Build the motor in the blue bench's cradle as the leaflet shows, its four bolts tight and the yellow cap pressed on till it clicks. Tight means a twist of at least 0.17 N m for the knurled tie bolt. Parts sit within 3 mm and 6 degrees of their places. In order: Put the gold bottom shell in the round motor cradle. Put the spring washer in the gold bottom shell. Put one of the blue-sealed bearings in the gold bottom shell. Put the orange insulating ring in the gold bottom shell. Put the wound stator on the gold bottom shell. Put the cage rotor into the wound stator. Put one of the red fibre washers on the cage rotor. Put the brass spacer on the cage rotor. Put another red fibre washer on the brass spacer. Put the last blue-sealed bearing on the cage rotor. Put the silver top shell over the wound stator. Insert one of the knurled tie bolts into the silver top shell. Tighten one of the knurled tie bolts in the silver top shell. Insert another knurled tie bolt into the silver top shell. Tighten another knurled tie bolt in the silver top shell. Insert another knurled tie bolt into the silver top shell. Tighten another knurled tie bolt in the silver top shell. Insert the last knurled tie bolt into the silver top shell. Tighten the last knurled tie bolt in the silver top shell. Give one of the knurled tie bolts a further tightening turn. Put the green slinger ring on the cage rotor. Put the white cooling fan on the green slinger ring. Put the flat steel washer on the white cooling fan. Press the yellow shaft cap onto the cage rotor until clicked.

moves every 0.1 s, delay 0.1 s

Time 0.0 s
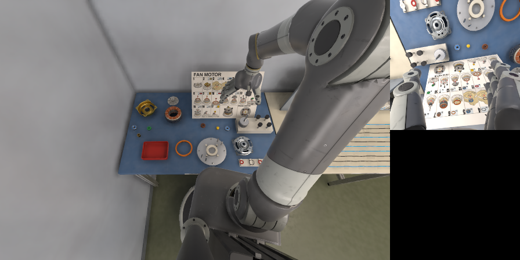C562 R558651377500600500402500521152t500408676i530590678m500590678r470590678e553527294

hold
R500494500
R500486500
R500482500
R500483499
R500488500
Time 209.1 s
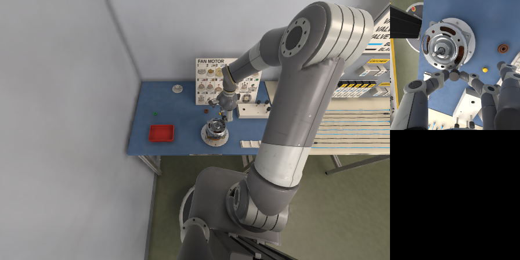C562 R543684371502599486486514598021t500476676i530601673m500520677r470606671e556541317

R502500500500557500500
R502500499500556500500
R502500499500556501500
R502500498500556501500
R501500498500556500500
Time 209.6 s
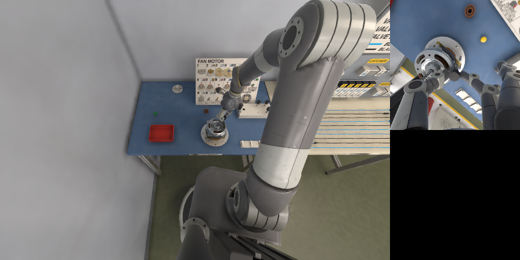C562 R544684371488599492580514558021t500476676i530601673m500520677r470606671e554539315

R501500498500556500500
R500500497500556500500e489493490
R500500497500555500500
R499500498498550497500
R498500499496543494500
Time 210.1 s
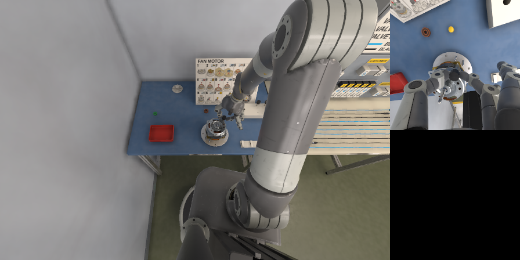C562 R544684370488599505590514458021t500475676i530601673m500520677r470606671e547535310

R498500500494539493500
R498499501490535491500
R498499502485532490500
R499500502485528491500
R500500501491517494500
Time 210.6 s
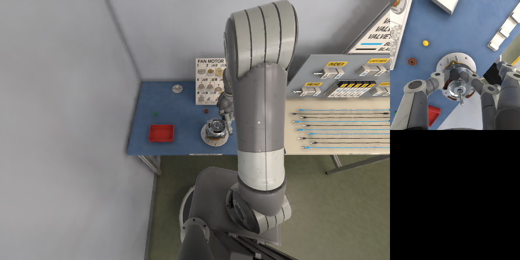C562 R544684370503599490542490410021t500476675i530601673m500520678r470606671e527540313

R500500500
R501500499499500499500i500499501m500493497
hold
hold
Rt500503499m500495498r500504498
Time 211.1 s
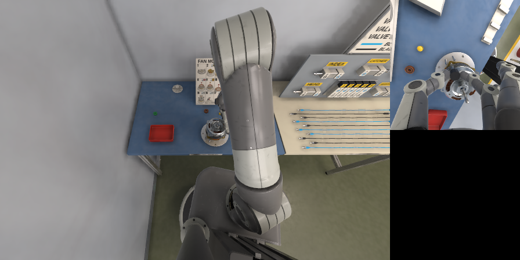C562 R544684371506599484533483407020t500477675i530601674m500521678r470606671e522544316

R500500499501497501500t500501500m500498500r500501499
R501501498507485505500t500499500i500501500m500501500r500499500
R502501497514474508500t500498500m500502500r500497502
R503500496516468510500t500497500m500503500r500500501
R502500498512464510500m500502500
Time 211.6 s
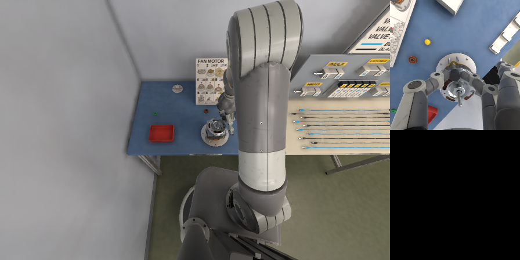C562 R544684370500600499557499418024t500475675i530602674m500522678r470606671e528539312

R502500500508462508500i500501499m500502500r500501499
R502500501505457506500
R501499501502450504500i500508495r500508495
R500499502500446502500i500510494r500508495e526506508
R500500503500444500500r500508495
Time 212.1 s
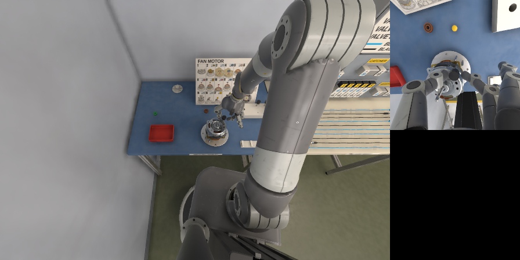C562 R544684370486599502598514489028t500473675i530606671m500524678r470606671e547536310

R500500503500444500500i500510493m500501500r500511492
R499500501499444500500i500510492r500511492
R499500501499444500500i500509493r500510492
R498500502500444500500i500507494r500506494
R498500501500444500500i500505496r500504496
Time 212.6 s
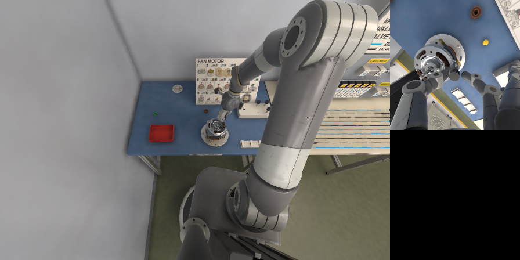C562 R544684371492599489556514582029t500473675i530620661m500525678r470621660e555539315

R498500500500444500500t500499500r500502498
R498500500499444500500r500505496
R498500500499444500500i500500499
R499500499503446502500
R500499497509449507500i500501499
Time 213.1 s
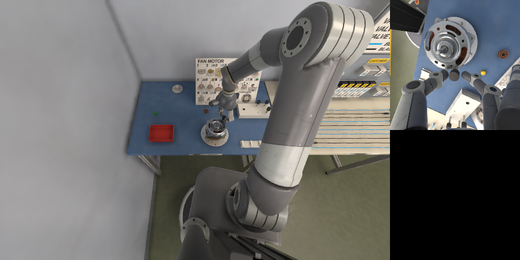C562 R543684371505599488454513588029t500472675i530623658m500525678r470624658e557541317

R502498496512454511500
R503499497510461513500e540497482
R503500499507467513500
R502500500504467511500
R501500501502460507500
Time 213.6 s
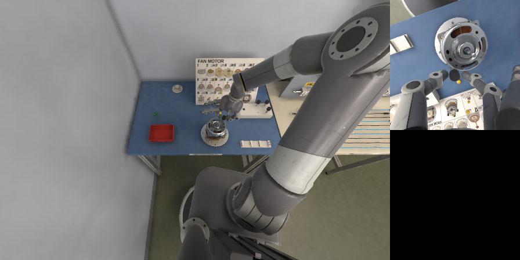C562 R543684370490599503407489535030t500472675i530625657m500525678r470625657e573539309

R500500501500454503500
R500501501500451501500
R500501501500450500500
R500500501500449500500
R499500501499448500500
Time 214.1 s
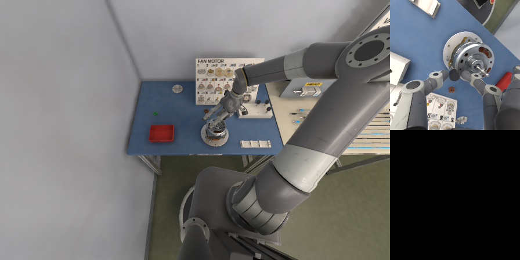C562 R544684370486599491420483442030t500472675i530625657m500525678r470625657e588548312

R499500501499446500500
R498500500500445500500
R499500500500460499500
R499500500500483499500
R500500500
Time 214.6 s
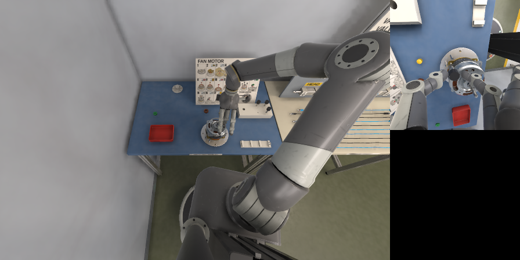C562 R544684370499599483493483402030t500472675i530625657m500525678r470625657e588554318

R500500499500500500500
hold
R500500500
Rt500504500m500495500
R500500500500501500500
R500500500
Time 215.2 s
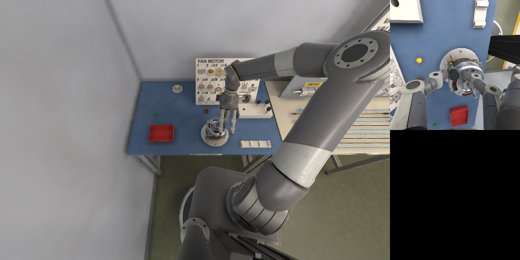C562 R544684370499599483494483402028t500473675i530625657m500524678r470625657e588554318

R500500500500501500500t500500501m500499500
R500500500500501500500t500502499i500496504m500496498r500498502
R500500499500501500500t500503499i500493506m500494498r500493506
R500500500500501500500t500505499i500493506m500493498r500492507
R500500500500502500500t500505499i500492506r500492507
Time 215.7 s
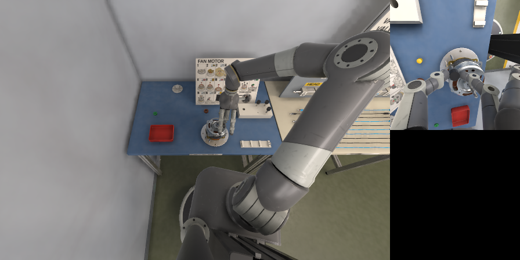C562 R543684370498599483492483402021t500475676i530622660m500520677r470622659e588554318

R500500500500515500500i500492506r500493505
R501500499500536500500i500492506r500495504
R501500499500549500500i500492505r500495503e505493490
R501500499500553500500i500494504r500495503
R501500499500553500500
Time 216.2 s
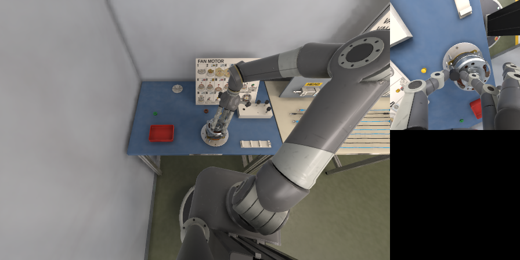C562 R544684370491599486449483416020t500476676i530610669m500519677r470612667e589552315

R500500499500552500500i500495503r500495503
R500500499500551501500i500497502r500495503
R500500499500551501500
R500500499500549499500
R499500499498542494500r500497501
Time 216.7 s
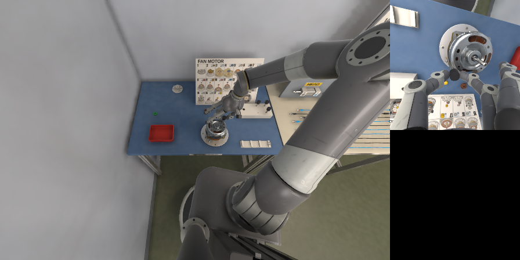C562 R543684370483599499401483498020t500476676i530604672m500520678r470604672e584544309

R498500500496535489500
R497500501494533487500
R498500502491538487500i500500499r500498501
R499501502488543488500
R500501502490548492500i500499500
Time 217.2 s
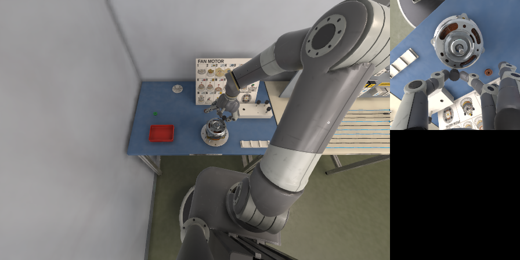C562 R543684371501600497426503567020t500476676i530604672m500519677r470601673e562539313

R501501501495553496500i500497502
R502500500499556499500
R503500500500556500500
R503500499500556500500
R502500498500556500500e500496494
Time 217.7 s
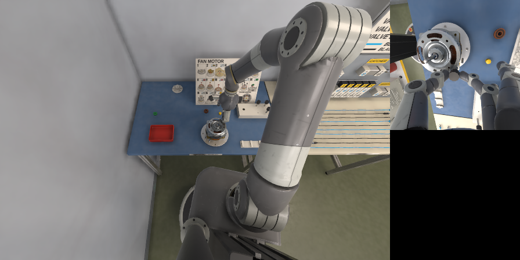C562 R544684371497599486518514597021t500475676i530601674m500519677r470600674e556541317

R502500498500556500500
R502500498500556500500
R501500498500556500500
R500500497500556500500
R500500497500556500500
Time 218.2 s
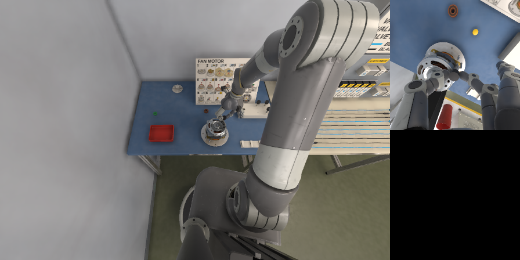C562 R544684371487599495594514530021t500475676i530600674m500519677r470600674e553538313

R499500497500556500500
R499500498499551498500
R498500499497543495500
R498500500494538492500
R498499501490534491500
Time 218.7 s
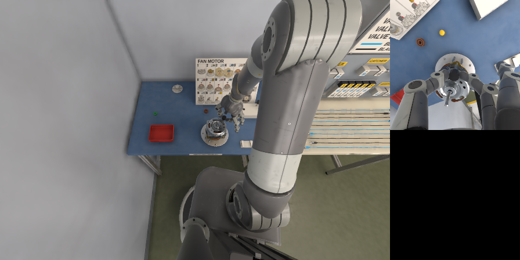C562 R544684370490599506581511443021t500475676i530600674m500519677r470600674e540535309

R498499502486531491500
R498500503485528491500
R499500502490518493500
R500500500496506497500
hold
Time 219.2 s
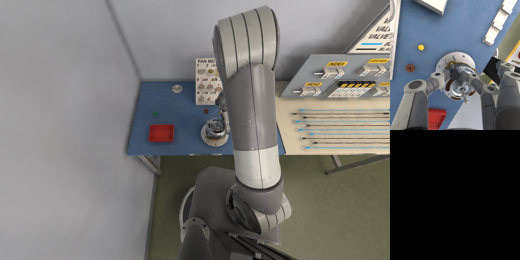C562 R544684370505599485533484407020t500476675i530600674m500520678r470600674e523543315

hold
Rt500503499m500495498
R500500499501496501500t500501499m500498499
R501501498507485504500t500499500m500501500
R502501497514473508500t500498500m500502500
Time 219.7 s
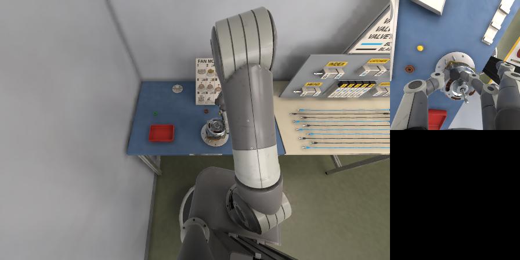C562 R543684370505599485535484408021t500476675i530600674m500520678r470600674e523543315

R502500496516468510500t500496500m500503500
R503500498512465510500t500497500m500503500e546485489
R503500500508463508500
R502500502505458506500
R501499501502451504500t500501500i500512493m500501500r500512493
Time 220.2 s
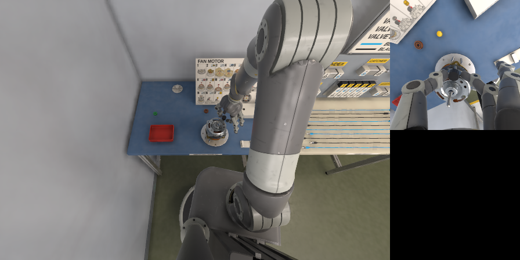C562 R544684370493600505578509438028t500472676i530600674m500524678r470600674e542535309

R500499502500448501500i500516490m500501500r500518489
R500500502499446500500i500518487r500518488
R499500502499446500500r500513490
R500500502500447501500i500509493r500508493
R499500502500447501500i500506495r500505496
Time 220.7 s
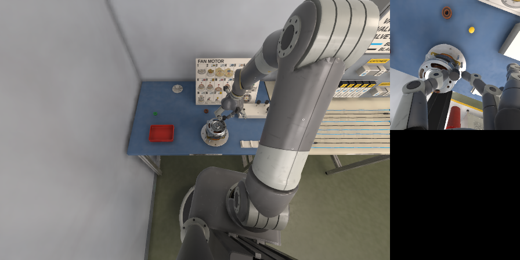C562 R544684370488599495592513538028t500473676i530618662m500525678r470619662e553538313

R499500501500446500500r500503498
R498500501500446499500
R498500501500446500500e506505505
R498500500499447500500
R499500500500447499500
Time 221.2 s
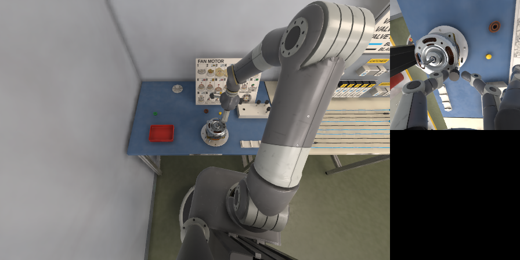C562 R544684371498599487514513598028t500473676i530624657m500525678r470625657e557541316

R498500499502447500500t500499500
R498500498504448502500r500500499
R501499497506456506500
R502499498509468510500r500501499
R503499498510475514500r500503497
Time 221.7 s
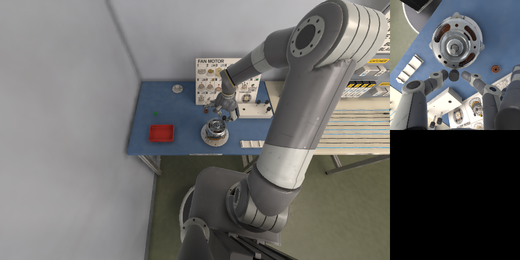C562 R543684371504600495426507567029t500472676i530624657m500525678r470622660e561539314

R503499498509476514500r500503497e534499485
R503500499505468511500r500505496
R501500501502458506500
R500500502500452503500
R500500501499448501500r500503497e520518510
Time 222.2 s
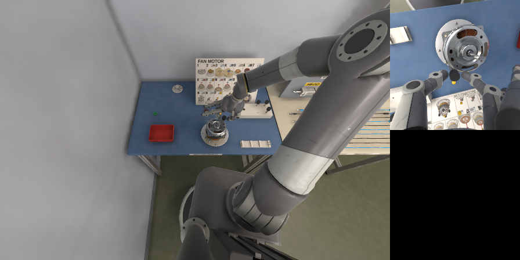C562 R544684370485599503403484520029t500472676i530624657m500525678r470621660e579541309

R500501501500447500500
R499501501500447500500
R499500501500447500500r500503497
R499500501500447500500
R499500500500462499500
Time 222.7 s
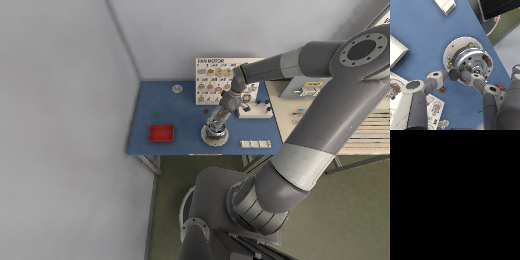C562 R543684370489599487439483423029t500472676i530624657m500525678r470622659e587550314

R499500500500485499500
hold
hold
Rt500504500m500495500r500503498
R500500500500501500500
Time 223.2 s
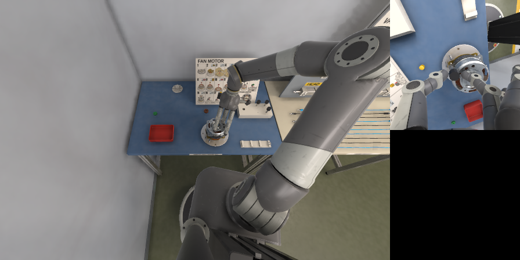C562 R543684370494599484469483407029t500472676i530624657m500525678r470622659e586552317

Rt500504500
R501500499500501500500t500501500m500498499r500501499
R500500499500502500500t500503499i500496503m500494498r500496503
Rt500504499i500493506r500493506
Rt500505498i500492506m500493498r500492506
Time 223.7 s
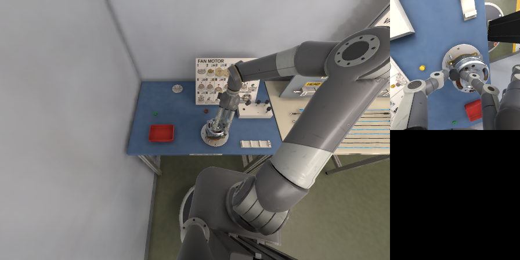C562 R544684370494599484467483407023t500474676i530624657m500521678r470624657e586552316

R500500500500504500500i500492506r500492506
R501500500500522500500i500492506r500492506
R501500499499541500500t500505499i500492505r500492505
R501499499500550500500i500492505r500492505
R501499499500553500500i500492505r500492505
